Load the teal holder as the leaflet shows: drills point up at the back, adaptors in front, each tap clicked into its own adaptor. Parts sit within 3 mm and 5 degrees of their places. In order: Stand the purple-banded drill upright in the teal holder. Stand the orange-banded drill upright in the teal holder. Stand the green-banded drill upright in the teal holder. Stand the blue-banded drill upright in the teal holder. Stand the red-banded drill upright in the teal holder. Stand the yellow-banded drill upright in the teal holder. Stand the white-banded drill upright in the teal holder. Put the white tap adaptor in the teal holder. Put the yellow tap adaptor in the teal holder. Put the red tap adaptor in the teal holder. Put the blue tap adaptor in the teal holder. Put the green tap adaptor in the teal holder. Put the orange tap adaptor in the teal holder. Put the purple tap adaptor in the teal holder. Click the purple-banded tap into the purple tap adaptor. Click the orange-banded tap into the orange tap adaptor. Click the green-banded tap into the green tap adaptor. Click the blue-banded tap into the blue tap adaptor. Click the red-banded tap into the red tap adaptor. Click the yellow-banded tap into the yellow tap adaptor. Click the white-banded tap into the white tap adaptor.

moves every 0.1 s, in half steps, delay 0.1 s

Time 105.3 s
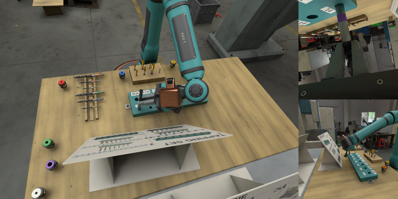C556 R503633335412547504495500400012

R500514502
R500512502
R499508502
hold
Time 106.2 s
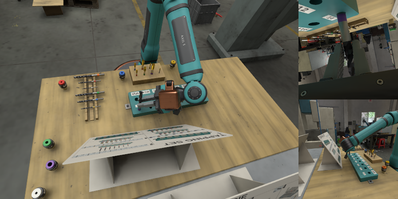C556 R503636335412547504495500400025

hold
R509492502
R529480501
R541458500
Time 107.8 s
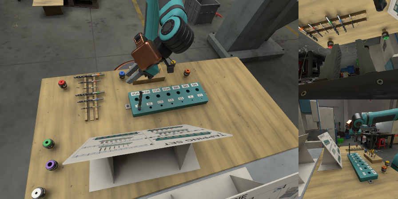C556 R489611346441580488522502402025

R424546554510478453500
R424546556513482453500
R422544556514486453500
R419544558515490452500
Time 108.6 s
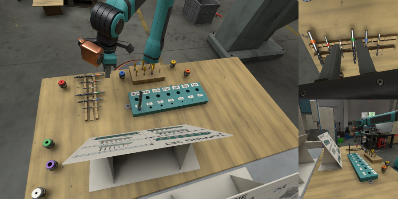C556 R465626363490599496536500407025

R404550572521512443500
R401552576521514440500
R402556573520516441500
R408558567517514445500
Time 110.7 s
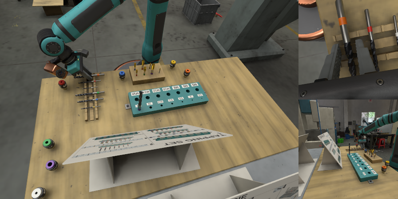C556 R439653382542590511525500403025

hold
R500498503
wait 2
R500478503
R502454501
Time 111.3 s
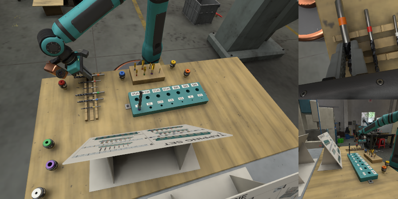C556 R439653382542590511524500403010

R512422501498500506500
R526398499496500512500
R554394495494502525500
R580402491491506538500
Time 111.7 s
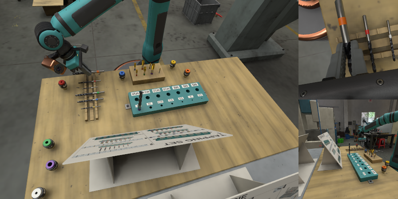C556 R440644381540591510525500403010

R605424488488508550500
R617444487486508557500
R614462486486508556500
R604474484486508552500
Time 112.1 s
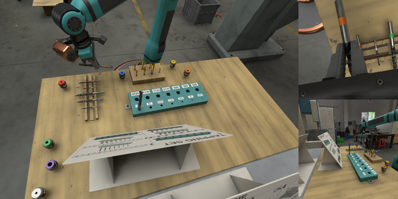C556 R454632380518598505521501402010

R595482482488506548500
R586484478490506544500
R579486475490506541500
R573486472490506540500
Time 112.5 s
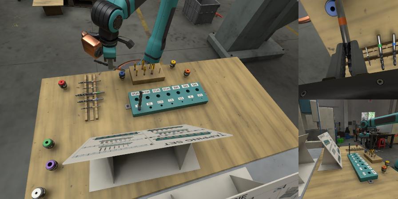C556 R470628377491600499518501402010

R570486470492504539500
R568486465492504539500
R567486460493504539500
R566484456492506540500
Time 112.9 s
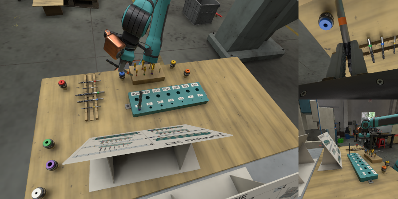C556 R481626372469595496515501401010

R568484450492506540500
R569482443494506543500
R570482435495506545500
R577478422495506552500
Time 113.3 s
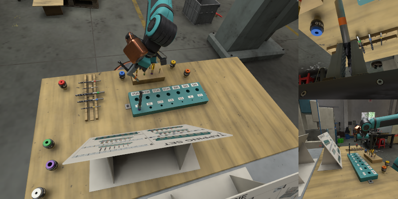C556 R490624366452587494512500401010

R584476410495508558500
R592478400495508562500
R594484397494508562500
R583508410497508555500
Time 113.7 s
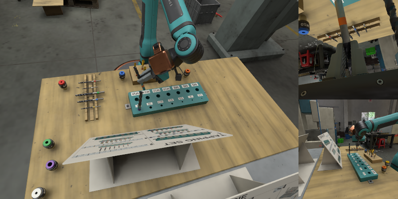C556 R501621354429571494508500400010

R566534429497506545500
R542552455499504531500
R521556479
R509542493
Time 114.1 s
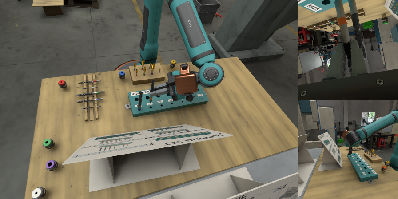C556 R515624339411546496504500400010

hold
hold
hold
hold
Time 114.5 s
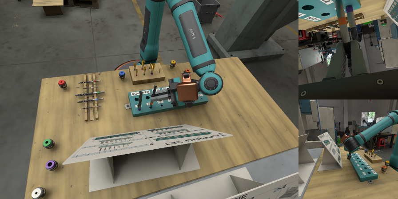C556 R516630338410543496504500400010

hold
R498500500
hold
R498504500
R500508500
R500510502
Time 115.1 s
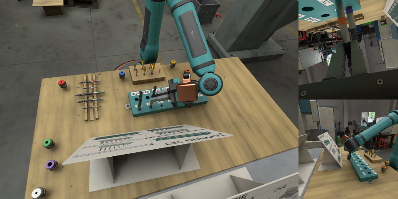C556 R516630338410543496504500400010

R500512502
R500514502
R498514502
R498514502
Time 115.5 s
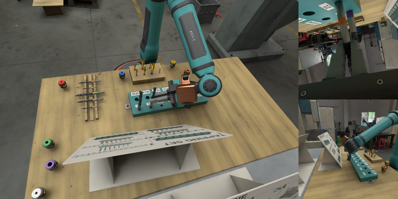C556 R516632338410543496504500400010

R498514502
R498514502
R498514502
R498514502
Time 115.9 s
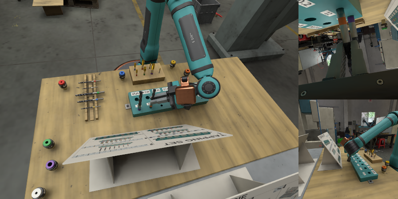C556 R516635338410544496504500400010

R498512502
R500508502
R500504500
hold
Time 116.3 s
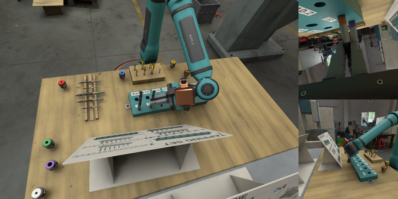C556 R516637338410544496504500400010

hold
R498500502500500500513
hold
hold
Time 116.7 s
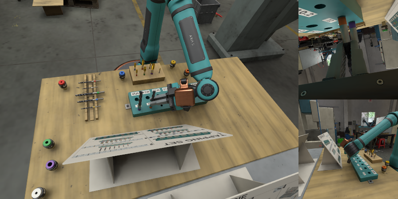C556 R516637338410543497504500400011

hold
R502496502
R521488503
R539472502
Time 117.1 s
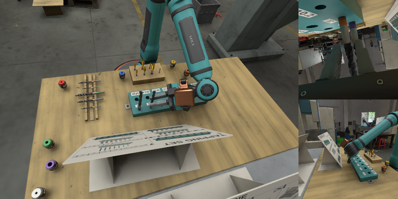C556 R516637338410543497504500400023

R541444502
R531412503
R515384504500500498500
R499368508499500494500
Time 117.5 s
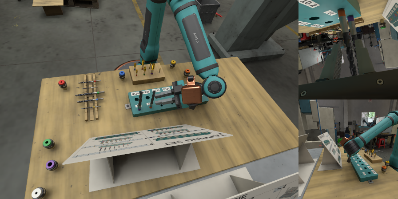C556 R521631338410543496504500400023

R477372520499498482500
R451390536501496467500
R423432554503494451500
R407476565503492441500
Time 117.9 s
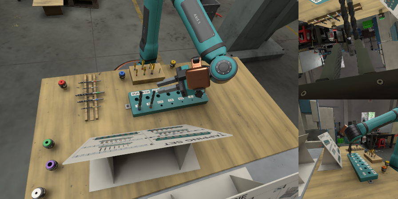C556 R519612340414550496505500400023

R404514568504492437500
R408536566504490437500
R415544558504492440500
R419546548504492444500
